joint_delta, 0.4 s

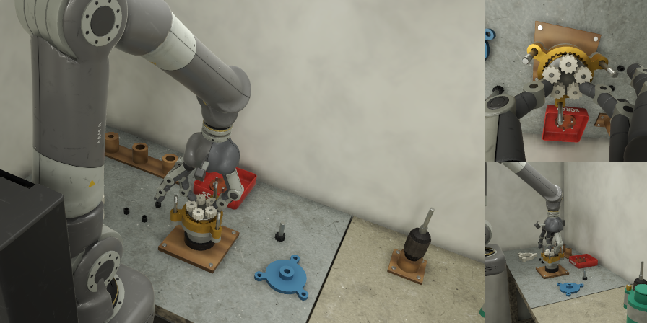R joints 8 -1 -4 131 -12 59 -128, 409 -57 126, -1 6 -100, -13 99 6, 37, tips 0 -31 174, 30 95 176, 0 29 177, -30 94 176. Torso joints 654. Camera -376 -415 853, 77 28 -58, 41 -90 11

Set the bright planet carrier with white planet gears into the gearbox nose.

R500501500501501497500485t500535485i500500500m500448471r500501500
